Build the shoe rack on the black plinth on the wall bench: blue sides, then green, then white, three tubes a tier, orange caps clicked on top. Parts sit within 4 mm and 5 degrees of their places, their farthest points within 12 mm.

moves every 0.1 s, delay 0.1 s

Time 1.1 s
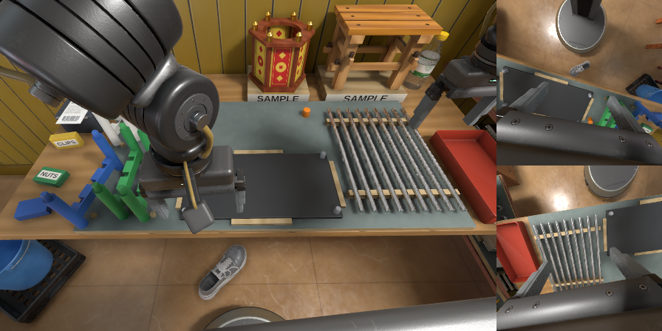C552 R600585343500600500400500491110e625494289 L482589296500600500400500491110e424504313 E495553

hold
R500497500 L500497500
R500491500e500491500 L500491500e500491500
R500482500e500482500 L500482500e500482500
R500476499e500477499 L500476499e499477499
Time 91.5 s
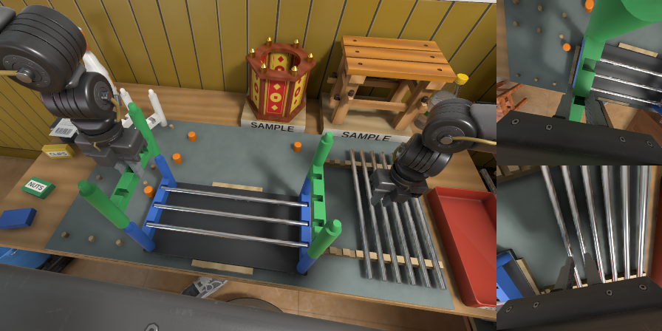C554 R592652327501600500599499487020e633553294 L434615327500600499599500487024e379522317 E509554

L501511502501501500500
L501515501
L501515500
L500515500
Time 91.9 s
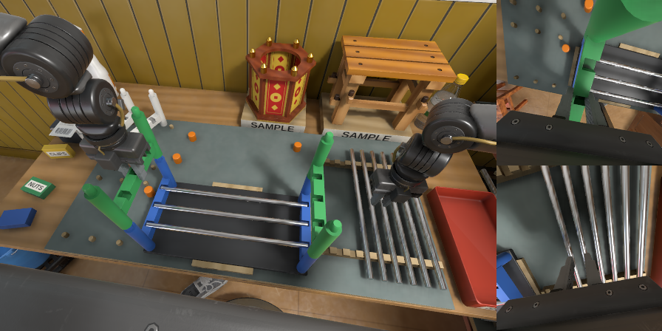C554 R592652327501600500599499487020e633553294 L435619328500600500599500487024e380525319 E509554

L499517499
L499513500499500499500
hold
hold
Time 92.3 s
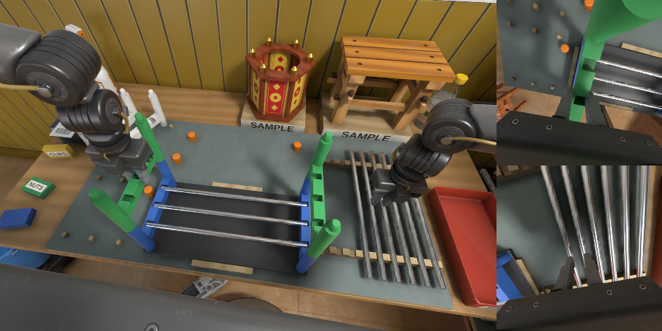C554 R592652327501600500599499487020e632553294 L435623328500600500599500486025e380528320 E509554

hold
L499504500499500500519
L499504500
hold
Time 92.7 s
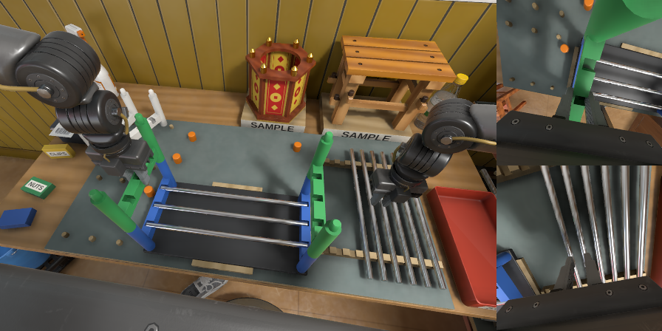C554 R592652327501600500599499487020e632553294 L435623328501600501599500486024e380528320 E509554

hold
R499501500 L500498500
R492504500 L500488499
R484508501 L498479499500499500500
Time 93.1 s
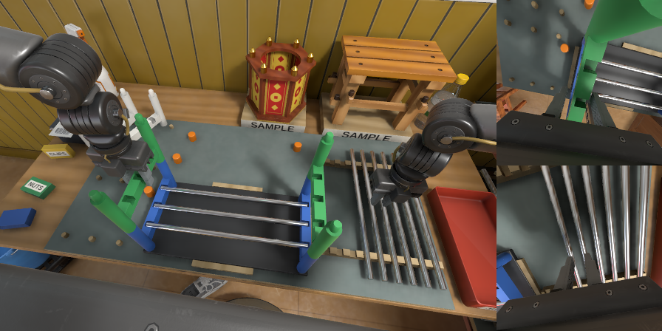C554 R592652327501600500599499487020e633553294 L435624327501600500599499486044e380528320 E509554

R484513502 L488474501501496500500
R488517502 L475475505501491500500e477487475
R493512500 L459485512502481500500e466497467
R497504500 L450496520503472499500e464509465
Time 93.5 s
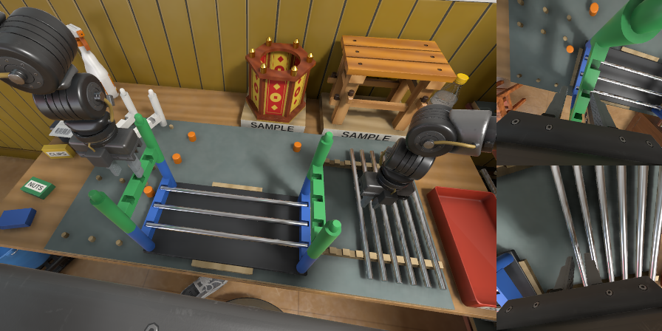C554 R586658328501600499599499487020e628557298 L429614328500600501600500493044e374523313 E509554

L455504530503464499500
L469508538504459498500
L482509545504456498500
R502501500500500501500 L491509547504456498500
